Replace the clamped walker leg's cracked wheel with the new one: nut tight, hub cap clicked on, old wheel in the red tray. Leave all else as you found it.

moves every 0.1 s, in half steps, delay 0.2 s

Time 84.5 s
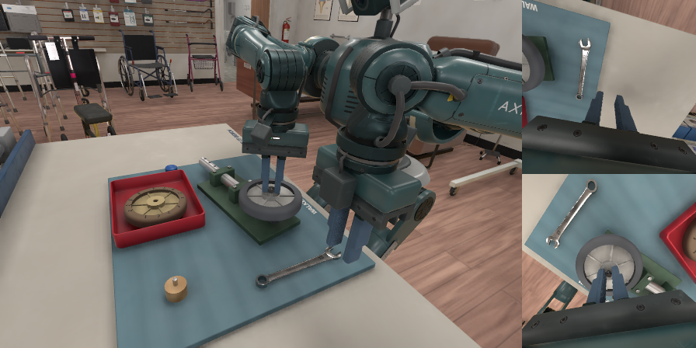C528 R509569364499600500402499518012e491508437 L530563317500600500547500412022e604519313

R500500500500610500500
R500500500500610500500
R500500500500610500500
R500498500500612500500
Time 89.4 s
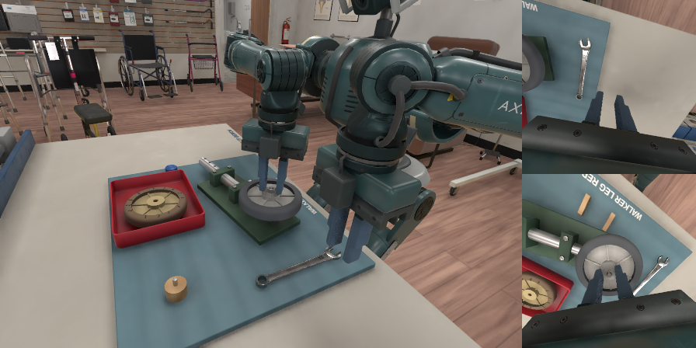C528 R509569364499600500596501472022e489516436 L530563317500600500547500412022e604518313

hold
hold
hold
hold
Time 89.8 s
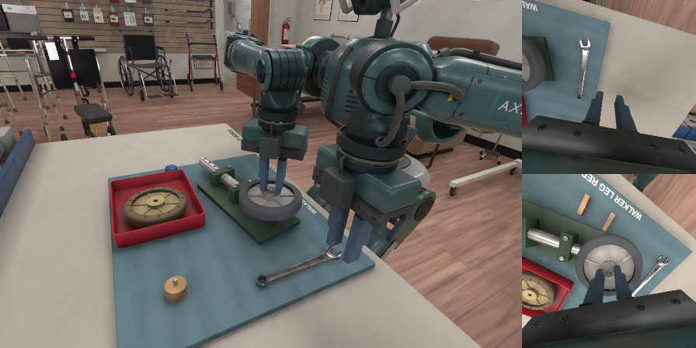C528 R509569364499600500596501472014e489517437 L530563317500600500547500412022e604518313

hold
R500500500500508500500
R500500500500546500500
R500500500500586500500
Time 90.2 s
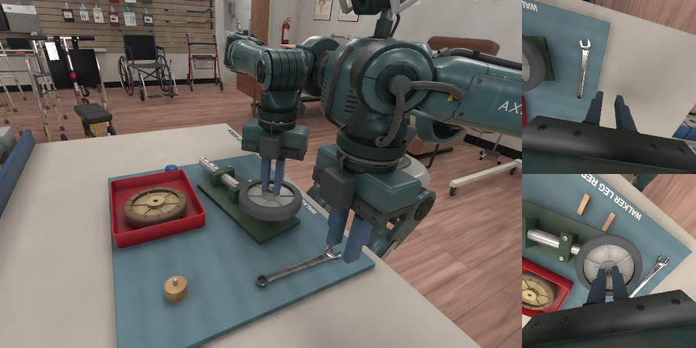C528 R509569364499600500596501471012e489517437 L530563317500600500547500412022e604518313

R500500500500606500500
R500500500500610500500
R500500500500610500500
R499500501500610500500
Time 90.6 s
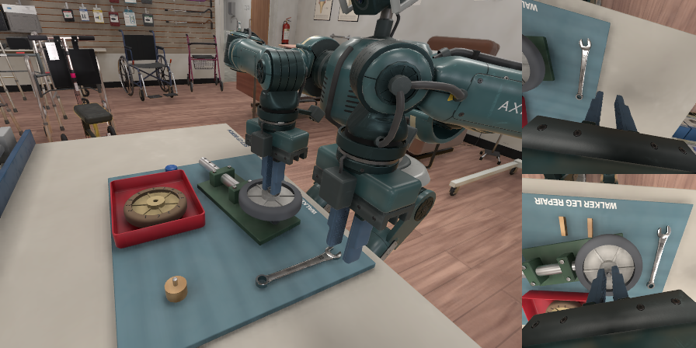C528 R509569364499600500562500421012e489516437 L530563317500600500547500412022e604518313

R499500501500610500500
R499500501500610500500e504484499
R499500501500610500500
R499500501500612500500
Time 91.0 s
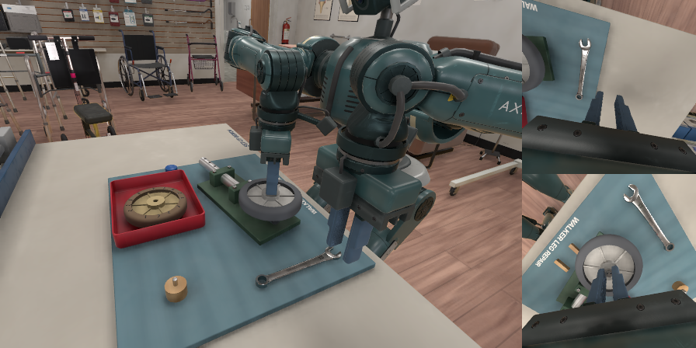C528 R509569364499600500487500401012e489514437 L530563317500600500547500412022e604518313

R499500501500612500500
R499500501501612501500
R499500501501610501500
R499500501500610500500
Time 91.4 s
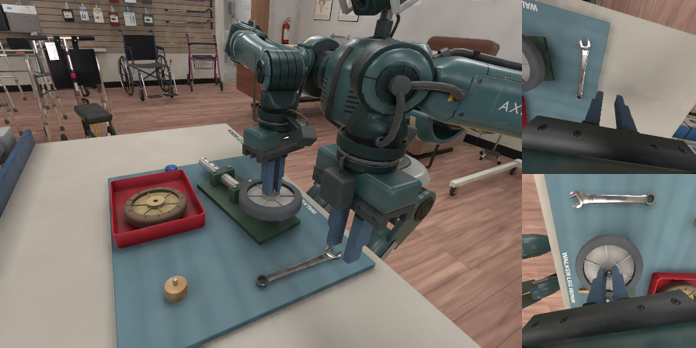C528 R509569364500600500419499441012e490511437 L530563317500600500547500412022e604518313

R499500501500610500500
R499500501500610500500
R500500500500610500500e510478499
R500500500500610500500
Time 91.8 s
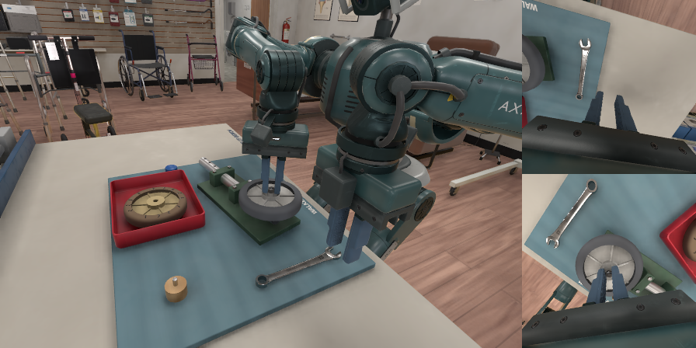C528 R509569364500600500401500517012e491509437 L530563317500600500547500412022e604518313

R501500501501612501500
R501500501501610501500
R501500501500610500500
R500500500500610500500
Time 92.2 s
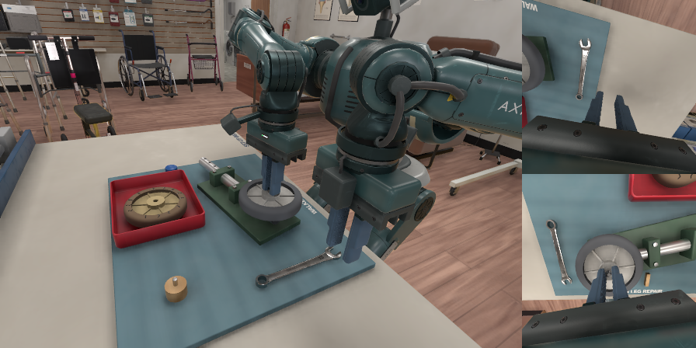C528 R509570364499600500445500583012e493504437 L530563317500600500547500412022e604519313

R500498500500610500500
R500498500500610500500
R500498500500612500500
R500498500500604500500
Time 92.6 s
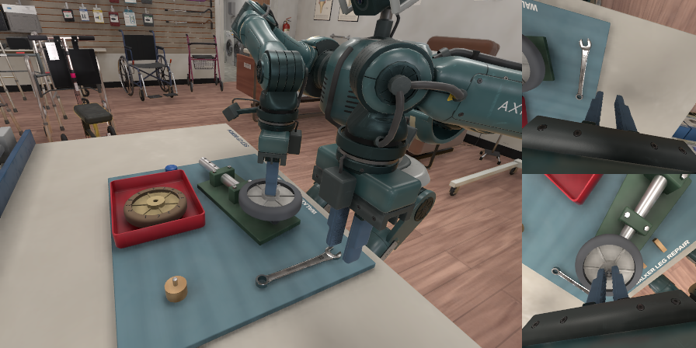C528 R509570364499600500521500598012e495501437 L530563317500600500547500412022e604519313

R500498500500566500500
hold
hold
hold
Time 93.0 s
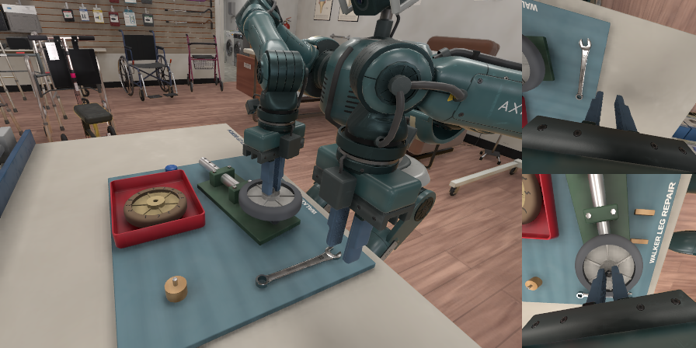C528 R509570364499600500573500569012e497498436 L530563317500600500547500412022e604519313

hold
hold
R501496499
hold
hold
R501496499500500500510
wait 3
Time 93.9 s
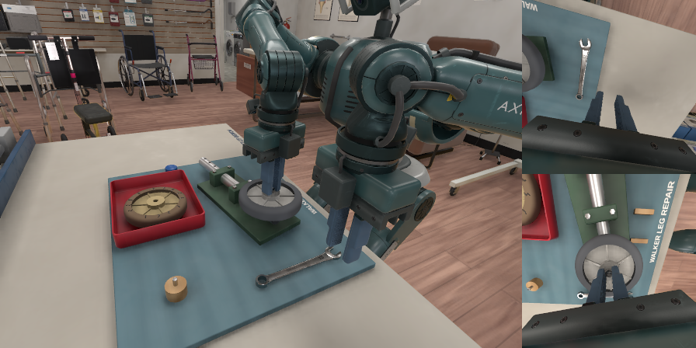C528 R509569364499600500573501569016e497497436 L530563317500600500547500412022e604519313

R499502501500476500500
R500502503500434500500
R501500501500402500500
R500500500500390500500
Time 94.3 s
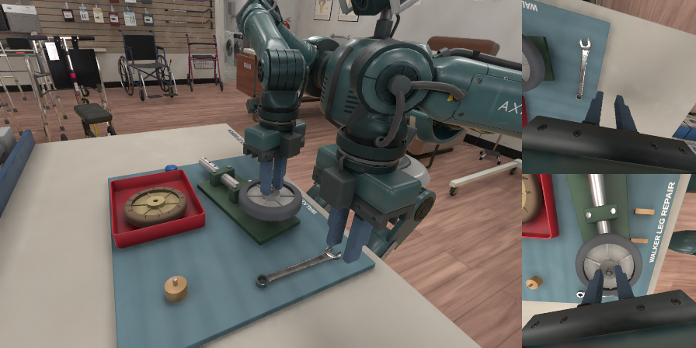C528 R509569364499600500568501573022e497498436 L530563317500600500547500412022e604519313

R500500500500390500500
R499500501500390500500
R500500500500390500500
R500502500500390500500
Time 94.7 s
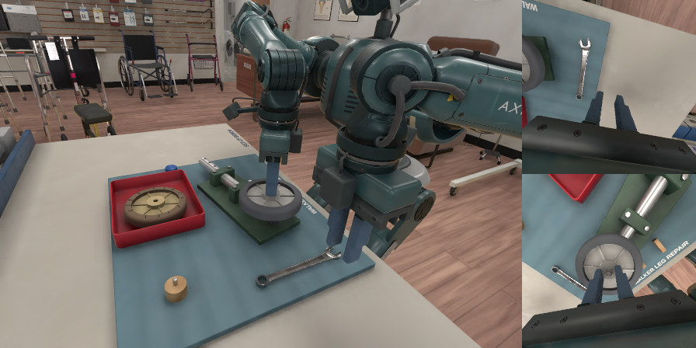C528 R509569364499600500510500600022e494502437 L530563317500600500547500412022e604519313

R500502500500390500500
R500500500500390500500
R500500500500390500500
R500500500500390500500
